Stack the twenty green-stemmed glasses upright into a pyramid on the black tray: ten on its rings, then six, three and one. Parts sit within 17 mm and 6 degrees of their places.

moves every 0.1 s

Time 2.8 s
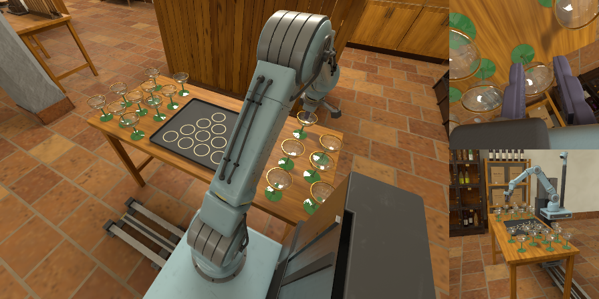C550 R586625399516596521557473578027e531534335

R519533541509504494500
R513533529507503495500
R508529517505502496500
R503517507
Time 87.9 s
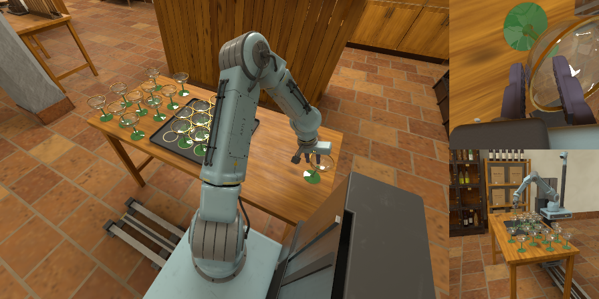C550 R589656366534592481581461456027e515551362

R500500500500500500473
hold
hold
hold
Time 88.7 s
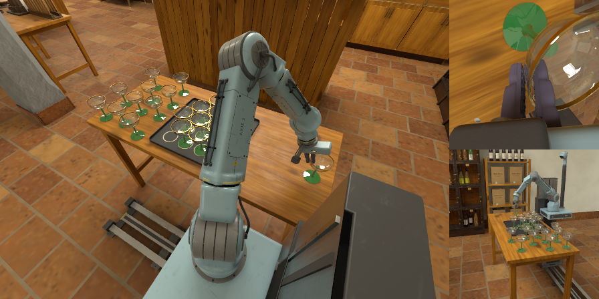C550 R589656366534592481581461456008e514551363

R484481505e479489494
R471475509500499500500e467485490
R462473513500498500500e459484488
R456474515500498499500
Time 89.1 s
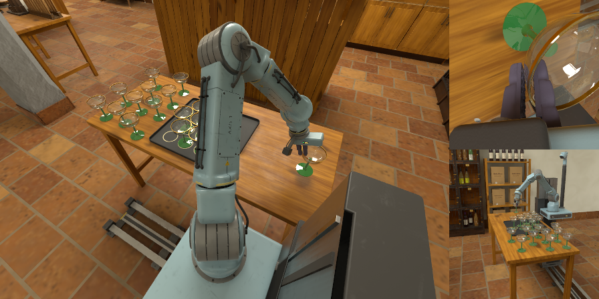C550 R578645370534592482581461457008e501545359

R454476515500497500500
R455478516500497500500
R455479516500498500500
R453480516499498500500
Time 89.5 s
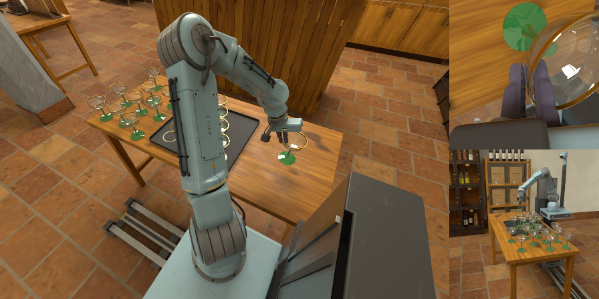C550 R557635377535592484583461460008e483540351

R452481516499497500500
R452482516500497500500
R453483516500497500500
R452483516500497500500e472499482
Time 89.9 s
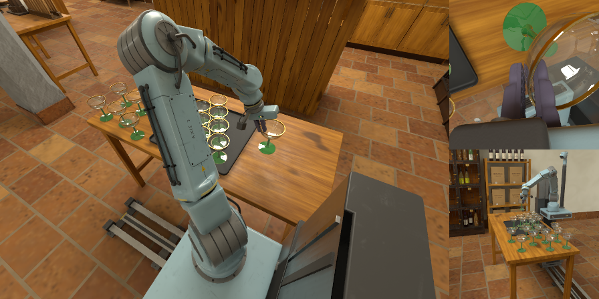C550 R536627384536592485584461463008e469537342

R452484516500497500500e473501484
R452485517500497500500
R453487516500497500500
R451488516499496500500
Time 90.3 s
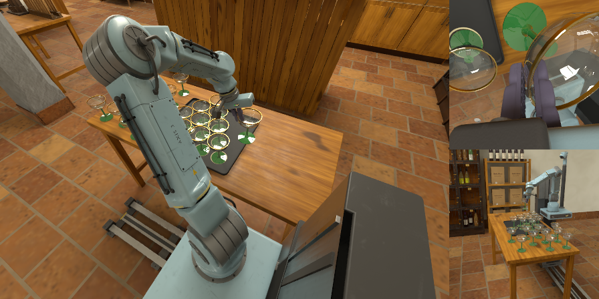C550 R515620392537592487586461467008e458537335

R451488517499497500500
R451489517500497500500
R450491517500497500500
R450492517500497500500
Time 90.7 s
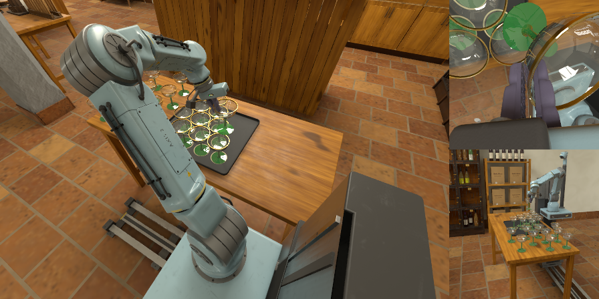C550 R493616399538592488587460471008e450540332

R451493517500497500500e481513500
R450494517500497500500
R448495517500496500500
R449496518500497500500
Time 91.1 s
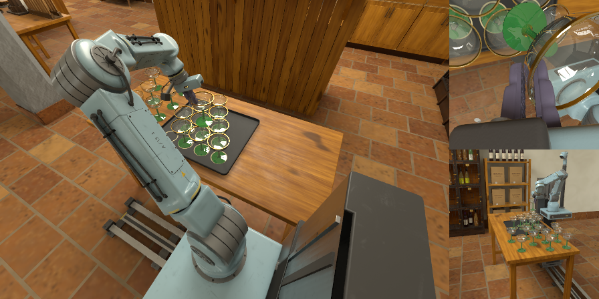C550 R470613407539592490588460476008e443546333

R450498517500497500500
R450500518500497500500
R450502517500497500500
R450506518500497500500
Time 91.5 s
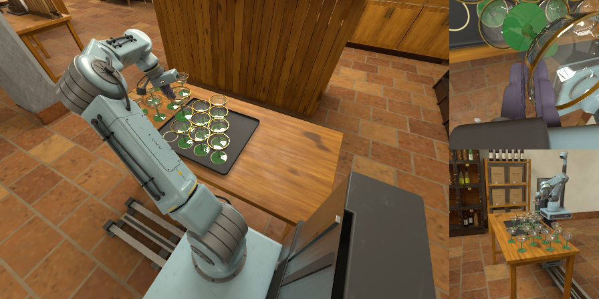C550 R448613414539592491589460480008e437554338

R451509518500497500500
R456514517e488535520
R462520515501498500500
R472529512500498500500
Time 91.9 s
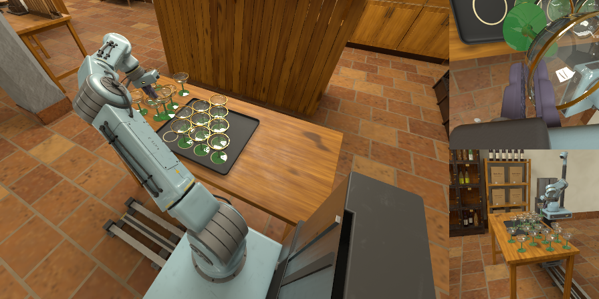C550 R428619421540592493590460483008e432569346

R482535509500498500500
R494543506500498500500
R501548502
R506542500501499500500
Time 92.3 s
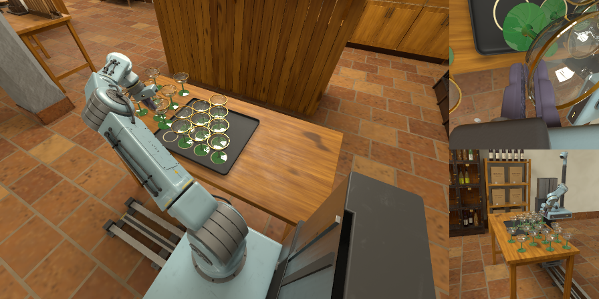C550 R424638424540592493590460485008e428579350

R507531499
R504515499500500500500
R501505500
R500500500
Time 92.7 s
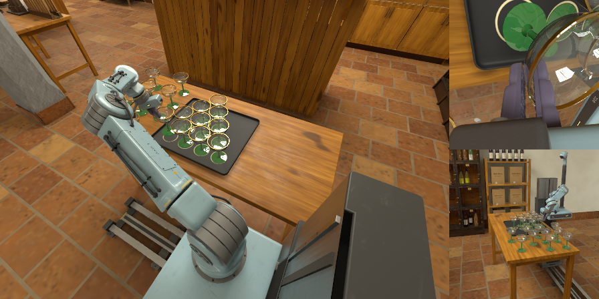C550 R426646424539592494591460486008e427581349

hold
R500500500
R499505499
R498512499501500500500
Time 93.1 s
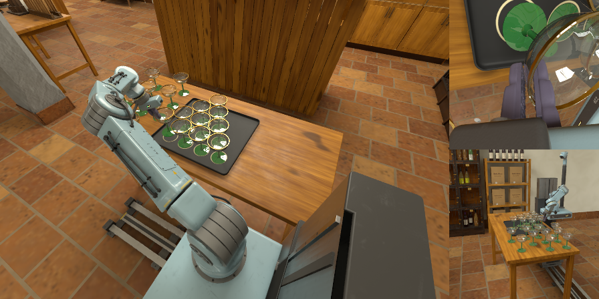C550 R425648423539592494591460486008e426582349

R498515499
R498514499501500500500
R499512499
R500509500
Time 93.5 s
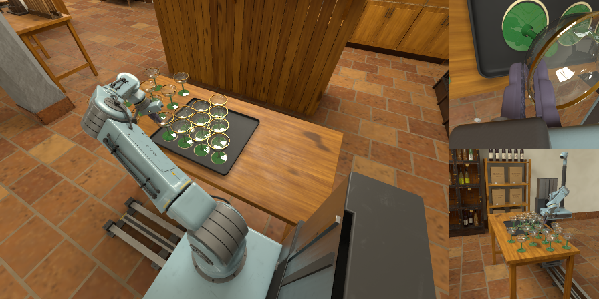C550 R425654423539592495591461485008e425584349

hold
hold
R500500500
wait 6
R500501500500500500518
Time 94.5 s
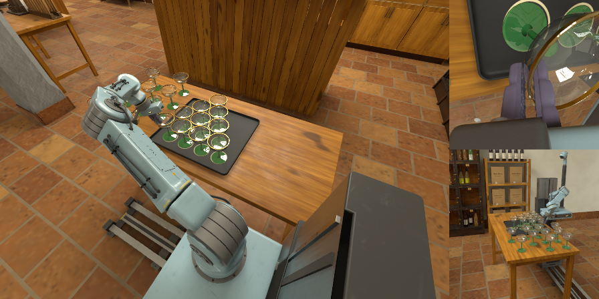C550 R425655423539592495591461485008e425585349

hold
hold
hold
hold
hold
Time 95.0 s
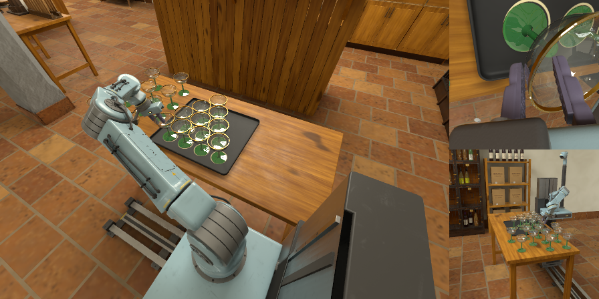C550 R425655423539592495591461485026e425585349

R496495500
R490487501
R486475502
R485465502
